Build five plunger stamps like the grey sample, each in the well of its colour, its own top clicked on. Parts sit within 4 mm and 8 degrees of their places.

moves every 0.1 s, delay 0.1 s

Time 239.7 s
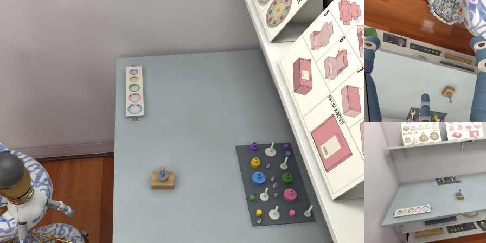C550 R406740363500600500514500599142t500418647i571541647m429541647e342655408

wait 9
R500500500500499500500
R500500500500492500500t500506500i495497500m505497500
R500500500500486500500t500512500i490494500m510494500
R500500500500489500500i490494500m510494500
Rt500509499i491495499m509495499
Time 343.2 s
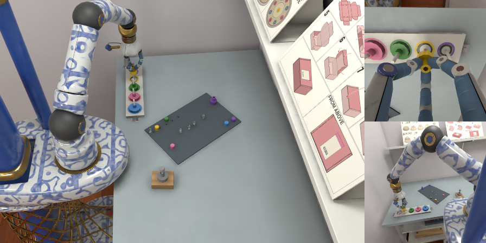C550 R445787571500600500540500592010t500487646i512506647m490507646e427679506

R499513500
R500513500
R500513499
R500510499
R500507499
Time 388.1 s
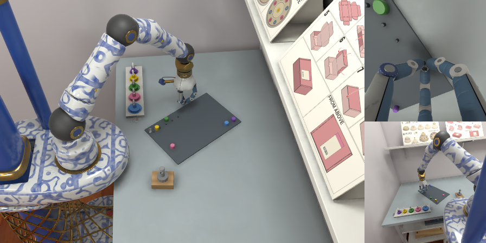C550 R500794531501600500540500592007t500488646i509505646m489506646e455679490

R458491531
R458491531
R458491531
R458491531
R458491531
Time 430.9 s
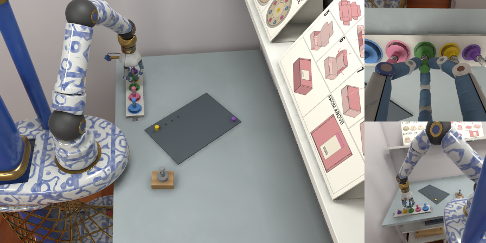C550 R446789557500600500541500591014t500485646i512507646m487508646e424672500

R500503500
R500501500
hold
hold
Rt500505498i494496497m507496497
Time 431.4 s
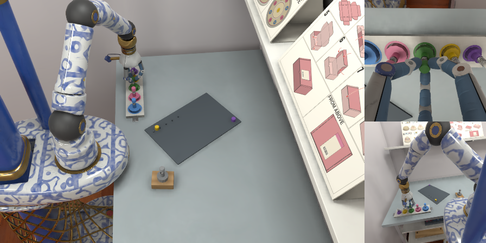C550 R446789557500600500541500591013t500485646i512507646m487508646e424673501

R500499500t500501499i498499499m502499499
Rt500499500i501500500m499500500
R500499500t500499500i501501500m499501500
Rt500498500i502501500m498501500
R500498500t500498500i502501500m498501500
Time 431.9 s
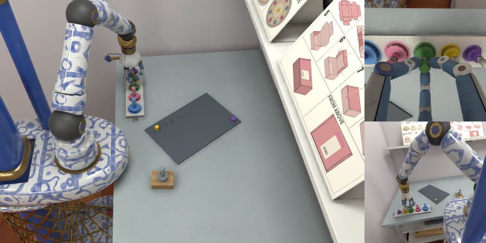C550 R446789557500600500541500591017t500483646i513508647m485509647e424673501

R500493500t500497500i503501500m497502500
R500489500i504502500m498501500
R500488500
R500490499t500499500
R500494499
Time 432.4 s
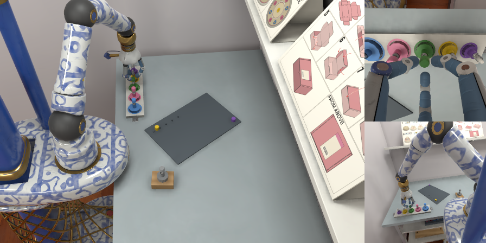C550 R446785557500600500541500591024t500480646i517510647m483510646e424671499

hold
hold
hold
R501500500t500505500i496498500m504498500
R501501500
Ri495498500m504498500
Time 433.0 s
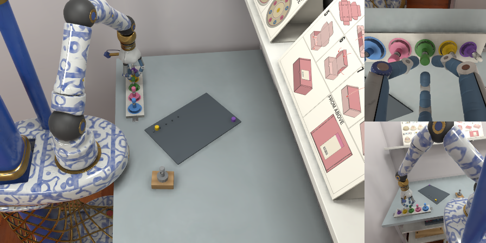C550 R446784557500600500541500591024t500480646i518510647m483510647e423670498

R500501500t500505500i495497500m504497500
R500501500t500504500i495497500m504498500
R500501500t500505500i495497500m504497500
R500501500t500505500i495497500m505498500
R500502500t500505500i495497500m505497500
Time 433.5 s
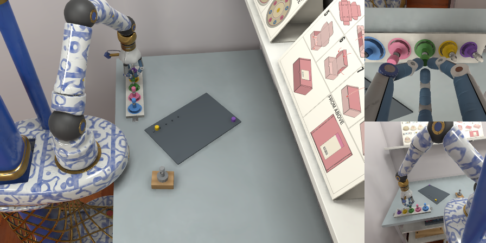C550 R446785557500600500541500591007t500489646i510506647m489506647e424671498

R500503500t500505500i495497500m505497500
R500504500t500505500i495497500m505497500
R500506499t500505498i493496496m506496496
R500510499t500506496i491495494m508496495
R500513499
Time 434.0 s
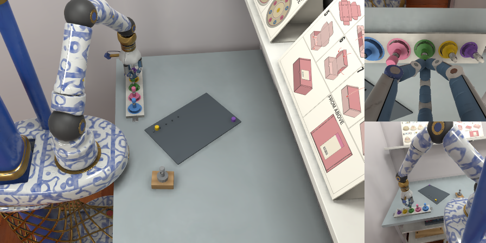C550 R446786557501600501541499591000t500492647i507504648m494504647e424671499

R500514499
R500514499
R500512499
R500507499
R500501499
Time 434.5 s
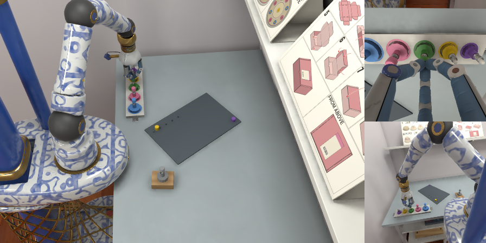C550 R446786557501600501541499591000t500492646i507504647m494503645e424672499

R500496499
R501493499
R500493500m507496496
Rt500507497i490494494m508495495
R500499500i489494494m509495495
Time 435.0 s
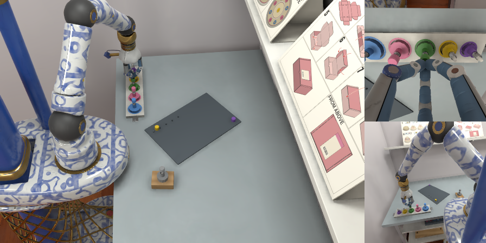C550 R446784557500600500541500591000t500493646i506504647m494503646e424671498

Rt500509496i488493493m511494494
R501499499500501500500
R502497496500502500500t500502497i495497495m504498496
R504494491500505500500t500489500i508504499m492505500
R510495480500510500500t500481501i516509500m484510501
R515498469499515500500t500482501i516510501m483510501
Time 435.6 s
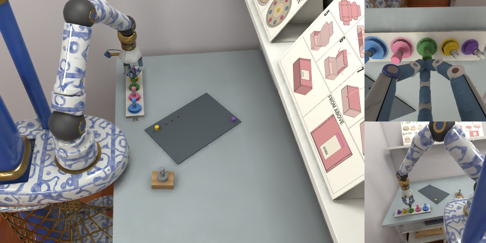C550 R447783555500600500544500590000t500491646i507504646m493504645e424669497

R517501463500517500500m488507501
R518503461500518500500
R519505461499519500500
R519506461499519500500
R518507462500519500500i501500500
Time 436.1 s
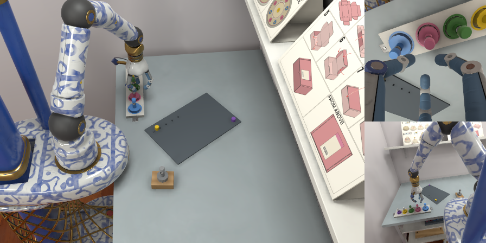C550 R456784537500600500569500572037t500473647i523513647m477513647e425664488

R519508461500519500500
R519508461499519500500
R519509461499519500500
R518511461500519500500e508500495
R518512462500518500500
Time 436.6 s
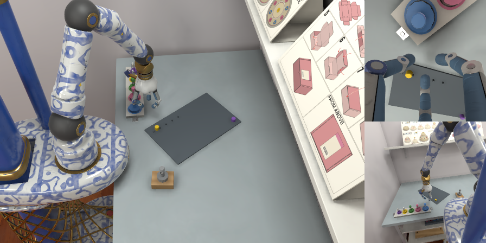C550 R466788516500600500590500544038t500473647i523514647m477513647e430662482

R516514467499516500500
R513515473499513500500
R508513483500508500500
R504510491500504499500
hold
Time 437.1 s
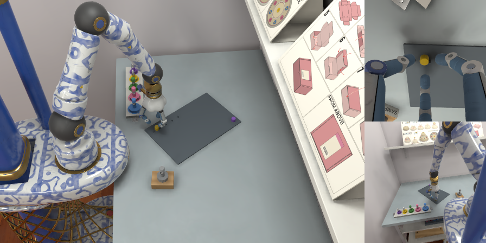C550 R474795501499600500598501519038t500473647i523514647m477513647e437663481

R500502500
R500500500500500500500
hold
R500501500t500503500i497498500m502499500
R500507500t500505500i495497500m504498500
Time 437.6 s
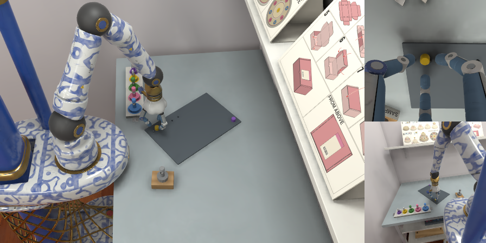C550 R474797500500600500598500517038t500473647i523513647m477513647e438664482

R500512500
R500513500t500505500i495497500m504498500
R500509499t500505500i495497500m504497500
R500505499t500505500i495497500m504497500
Rt500505500i495497500m504497500
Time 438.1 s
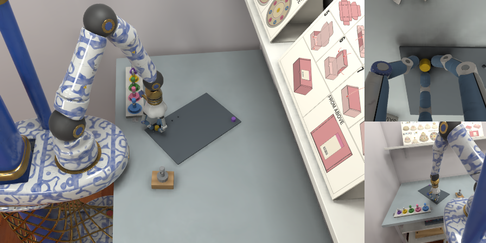C550 R474802500500600500598500517023t500481647i517510647m482510647e441667484

Rt500505500i495497500m505498500
Rt500505500i495497500m505498500
Rt500501499i497499498m502499499
Rt500504498i493496496m506496497
Rt500507496i489494493m510494494
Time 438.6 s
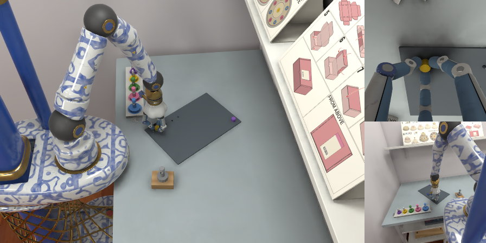C550 R474802500500600500598500517016t500484647i513508647m485509647e441667484

Rt500509496i489494494m511493494
R500499501m511494494
R499496503500499500500
R497491507500497500500
R493486517500494500500
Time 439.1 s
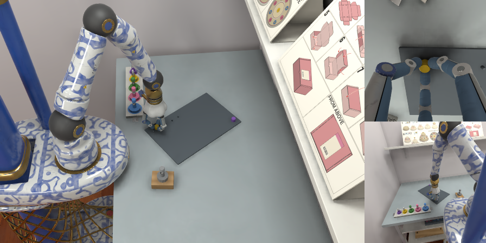C550 R474801501500600500598500518014t500485646i512507646m486508646e441667484

R489483527500490500500
R485482537500486500500
R482482543500483500500
R481483545500482500500
R482484546500482501500
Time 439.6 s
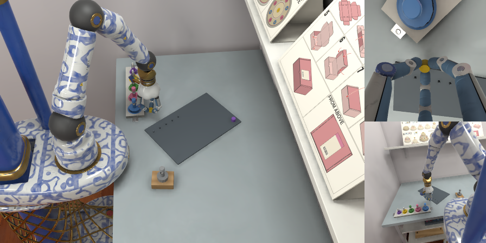C550 R467792518500600500591500541014t500485646i512507646m486508646e431664486

R482485546500482501500
R481486546500482500500
R481487545500482500500m510493494
R481488546501482500500
R482490546501482500500
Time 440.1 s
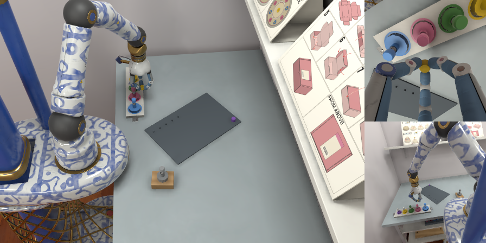C550 R457784543500600499573500569014t500485646i512507646m486508646e426666492

R482491545501482500500e493513519
R482494544500483501500
R482498543500484501500
R486504535501486500500
R489509525501490500500
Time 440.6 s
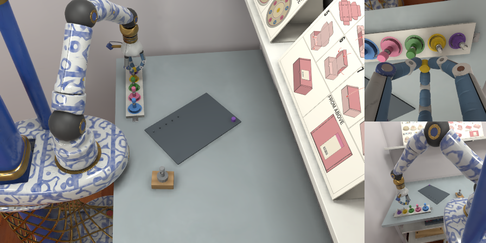C550 R447781566500600499548501588014t500485646i512507646m486508646e423674502

R494511514501494500500
R498510506
R500505502
hold
hold
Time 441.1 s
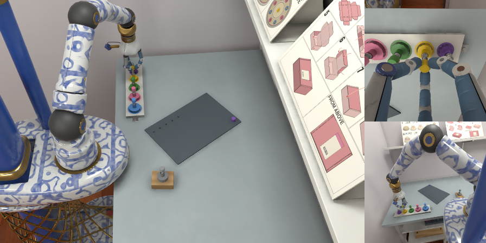C550 R444786572500600500541500591014t500485646i512507646m486508646e423679507

hold
R500500499
R500501499
R501503499
R501505499
R500506499
R499505500
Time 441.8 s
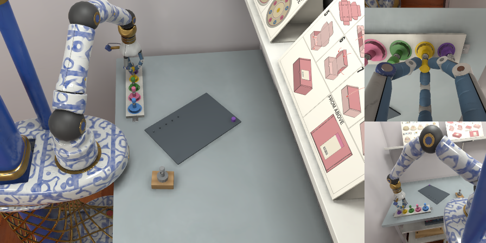C550 R445787571500600500541500591014t500485646i512507646m486508646e423679507

R500505500
R500504500i491494495m509492494
hold
hold
hold
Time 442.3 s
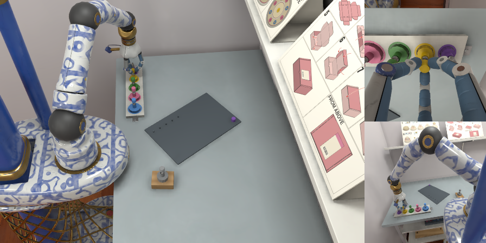C550 R445789571500600500541500591014t500485646i512507646m486507646e423680508

Rt500506497i494496497m506495497
R500499500t500501499i499499499m502499499
Rt500499500i501500500m499500500
Rt500499500i501501500m499501500
R500499500t500498500i502501500m498501500
R500498500t500498500i502501500m498501500
R500494500t500496500i503502500m497501500
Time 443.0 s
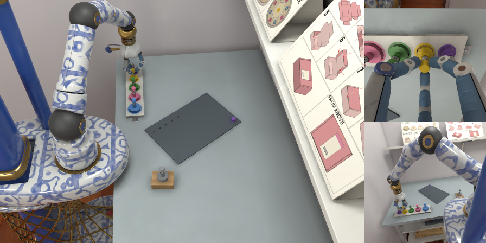C550 R444789571500600500541500591018t500483647i514508647m484508646e423680508

R501490500t500497500i504502500m498501500
R501488500i503502500m499501500
R500490499
R500494499
R500498500m500501500
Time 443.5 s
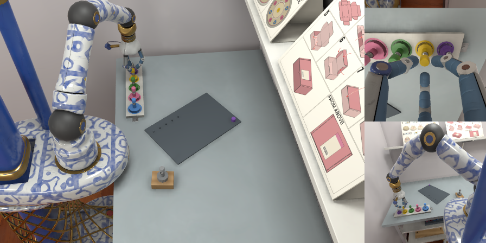C550 R445784571500600500541500591025t500479647i518510647m482510646e423678506

hold
hold
Rt500503500i498499500m502499500
R500501500t500505500i496498500m504498500
Rt500505500i496498500
R500501500t500505500i496498500m504498500
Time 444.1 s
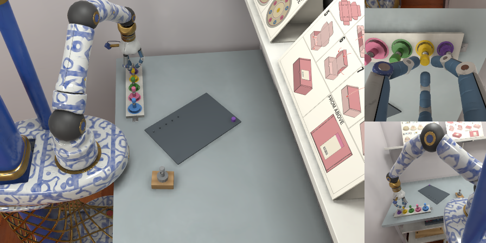C550 R445784571500600500541500591020t500483647i516509647m484509646e423678506

R500501499t500505500i495498500m504498500
R500502499t500505500i496498500m504498500
Rt500505500i495497500m504498500
R500502500t500505500i495497500m504497500
R500503500t500505500i495497500m504497500
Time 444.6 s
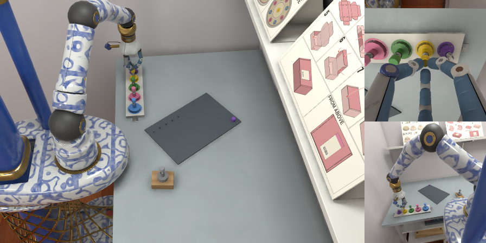C550 R445785571500600500541500591007t500490647i510506647m489507647e423678506

R500504500t500505500i495497500m504497500
R500506500t500504500i495497500m504497500
R500509499t500506497i492495495m508496496
R500512499t500506496i492495494
R500515499
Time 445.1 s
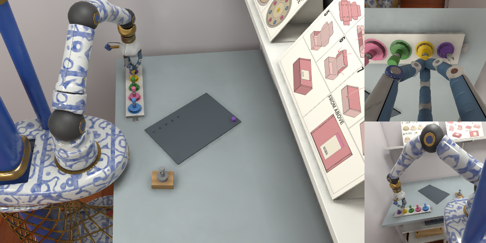C550 R445786571500600500541499591002t500492648i507505648m491505647e423679507

hold
hold
R500508500
R500502499
R500497499
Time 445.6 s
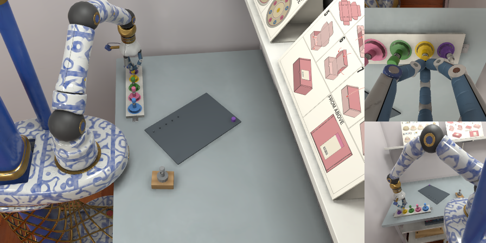C550 R445786571500600500541500591002t500492647i508505647m491505647e423679507

R500493499
R500493500m506496496
Rt500506497i492495495m507496495
Rt500507497i491494495m508495495
Rt500508496i490494494m509495494
R501500499
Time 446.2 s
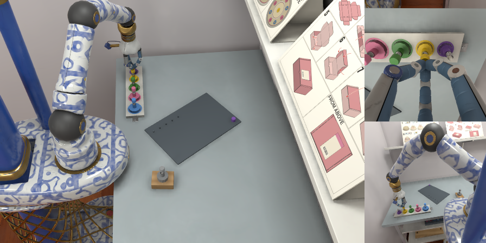C550 R445784571500600500541500591000t500494646i506504646m493504646e423678506

R504498498t500501498i496497496m503498497
R509496495t500488500i508504500m492504500
R520497489t500480501i516509501m484509501
R531500482t500481501i517509501
R542503476i512507501m488507501
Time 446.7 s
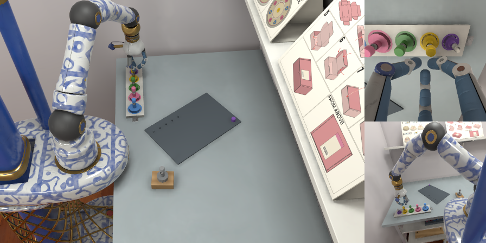C550 R449783569500600500541500591012t500485646i511507646m488507645e425677505

R549505472
R553506469t500499500m498501500
R555506468
R555506468e525504491
R555507468
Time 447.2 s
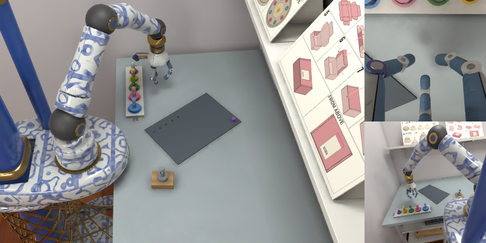C550 R475786554500600500541500591038t500473647i523513647m477513646e438677499

R555507469
R555506469
R555506468
R555506468
R555507468
